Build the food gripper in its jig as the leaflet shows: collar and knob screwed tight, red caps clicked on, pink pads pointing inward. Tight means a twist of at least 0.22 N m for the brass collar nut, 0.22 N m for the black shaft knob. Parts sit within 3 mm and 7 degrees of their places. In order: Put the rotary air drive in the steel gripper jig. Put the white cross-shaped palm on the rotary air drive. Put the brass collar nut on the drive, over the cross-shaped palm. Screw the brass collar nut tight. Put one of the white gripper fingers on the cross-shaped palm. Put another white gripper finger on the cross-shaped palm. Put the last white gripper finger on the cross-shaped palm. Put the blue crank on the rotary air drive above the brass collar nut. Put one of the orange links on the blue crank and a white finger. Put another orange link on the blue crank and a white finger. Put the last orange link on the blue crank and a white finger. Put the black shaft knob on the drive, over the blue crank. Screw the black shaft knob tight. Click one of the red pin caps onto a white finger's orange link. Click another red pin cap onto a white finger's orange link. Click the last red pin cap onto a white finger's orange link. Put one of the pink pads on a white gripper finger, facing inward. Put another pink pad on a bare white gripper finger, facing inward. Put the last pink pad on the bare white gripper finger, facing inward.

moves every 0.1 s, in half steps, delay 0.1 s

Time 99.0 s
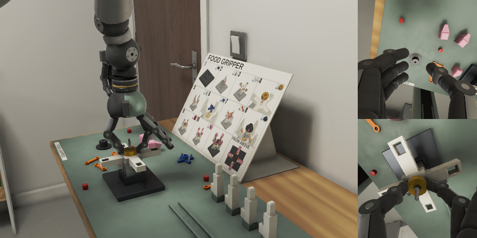C519 R466593469499600501600501504025t500478644i523595636m500520645r477597634e475468415 L451576542500600500565500424028t500524645i523478646m500478646r477479646e383484563

R497496496500602500500t500531485i500493504r500493505
R498496495500610500500t500530485i500494504r500494504
R499498497500612500500i500495503e518524491
R496498498500612500500i500494503r500496502
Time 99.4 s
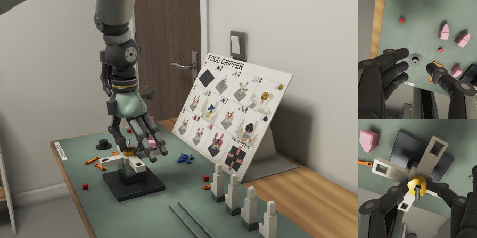C519 R466593469500600501575501433024t500478644i523587641m500520645r477589640e480473412 L451576542500600500565500424028t500524645i523478646m500478646r477479646e383484563

R496496498500614500500i500496502m500457475r500496502
R499496497500614500500i500496502r500496502
R499496497500612500500t500530486i500496502r500495503e512524493
R496496498500614500500
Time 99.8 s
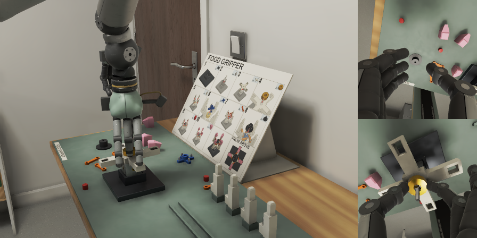C519 R466594469500600500498500400024t500478644i523582643m500520646r477585642e484479410 L451576542500600500565500424028t500524645i523478646m500478646r477479646e383484563

R496496498502614501500
R498496499502614501500
R499498497500612500500t500528486i500498500m500458475e509522495
R498498499500614500500
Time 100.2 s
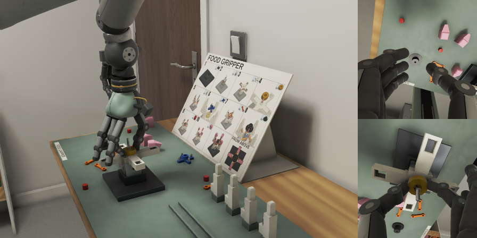C519 R466593469499600501423500436024t500478644i523579645m500521646r477582644e487485407 L451576542500600500565500424028t500524645i523478646m500478646r477479646e383484563

R497496501500616500500
R498496499500616500500
R499496497500614500500
R499496497501612503500e500502500
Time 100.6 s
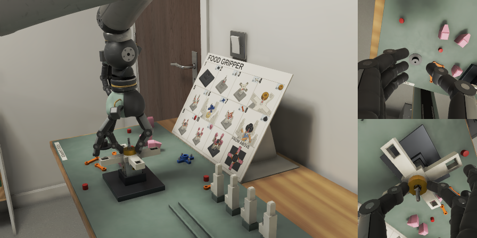C519 R466594469500600500402500518024t500478644i523577645m500521646r477581644e489491406 L451576542500600500565500424028t500524645i523478646m500478646r477479646e383484563

R498496499501614503500e500496500
R496496498500612500500e502506501
R498498499500610500500e500498500
R498498499502588501500
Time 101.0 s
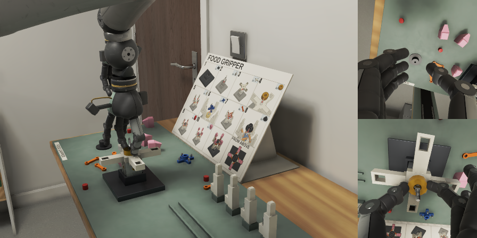C519 R466594469500600500449500586024t500478644i523578645m500521646r477581644e489492406 L451576542500600500565500424028t500524645i523478646m500478646r477479646e383484564

R498496499502564501500e502504496
R498496499502536501500
hold
hold
